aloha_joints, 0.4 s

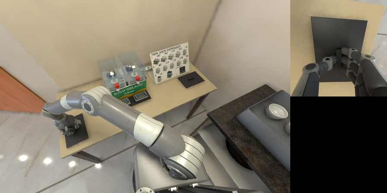R joints -49 76 26 55 -46 62 -53, 403 640 36, -2 5 -100, -33 94 5, 10, tips 0 -18 175, 30 16 178, 0 16 177, -30 16 178. Torso joints 823. Base. Camera 11 147 921, 56 -8 -82, -15 -99 0
[-0.857, 1.324, 0.452, 0.953, -0.796, 1.082, -0.919, 0.07, 0.000, -0.018, 0.175, 0.030, 0.016, 0.178, 0.000, 0.016, 0.177, -0.030, 0.016, 0.178, 0.823, 0.000, 0.000, 0.000]

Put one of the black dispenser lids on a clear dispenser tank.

[-0.851, 1.288, 0.454, 0.979, -0.793, 1.094, -0.920, 0.00, 0.000, 0.005, 0.165, 0.030, 0.003, 0.173, 0.000, 0.004, 0.173, -0.030, 0.002, 0.173, 0.823, 0.000, 0.000, 0.000]
